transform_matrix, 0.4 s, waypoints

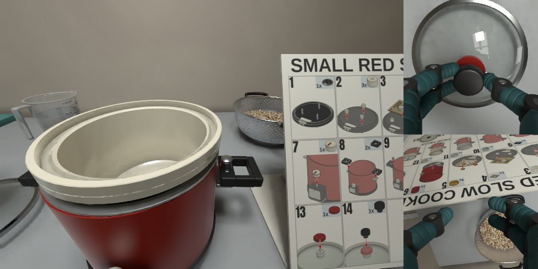R 437 -373 302, 0 0 -100, 11 99 0, 40, tips 0 -29 146, 12 28 147, -12 28 146. L 381 374 87, -1 -1 -100, -98 20 0, 26, tips 0 21 145, 12 -21 146, -12 -23 146. Base. Head -4 29. Camera 199 -6 272, 87 -6 -48, -7 -100 0
right matrix: -0.994 0.109 0.001 0.437 0.109 0.994 -0.002 -0.373 -0.002 -0.002 -1.000 0.302; gripper: 0.040; thumb: 0.000 -0.029 0.146; index: 0.012 0.028 0.147; middle: -0.012 0.028 0.146
left matrix: -0.198 -0.980 -0.006 0.381 -0.980 0.198 -0.009 0.374 0.010 0.004 -1.000 0.087; gripper: 0.026; thumb: 0.000 0.021 0.145; index: 0.012 -0.021 0.146; middle: -0.012 -0.023 0.146
base: 0.000 0.000 0.000
head: -0.069 0.505

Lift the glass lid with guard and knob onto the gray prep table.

right matrix: -0.994 0.109 0.001 0.437 0.109 0.994 -0.002 -0.373 -0.001 -0.002 -1.000 0.302; thumb: 0.000 -0.029 0.145; index: 0.012 0.028 0.146
left matrix: -0.198 -0.980 -0.004 0.381 -0.980 0.198 -0.008 0.375 0.008 0.002 -1.000 0.071; gripper: 0.011; thumb: 0.000 -0.001 0.136; index: 0.012 -0.004 0.140; middle: -0.012 -0.007 0.140
